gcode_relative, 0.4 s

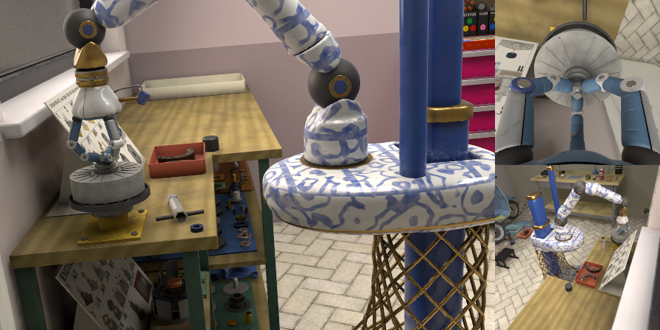R 543 118 943, 0 -1 -100, 36 93 -1, 14, tips 0 -15 132, 13 8 131, -13 7 132. Camera 325 1209 1225, -5 -96 -28, -99 8 -7

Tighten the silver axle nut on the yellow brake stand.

G91 G1 X0.4 Y0.4 Z0.9 A0.4 B-0.7 C-51.6 S0.2
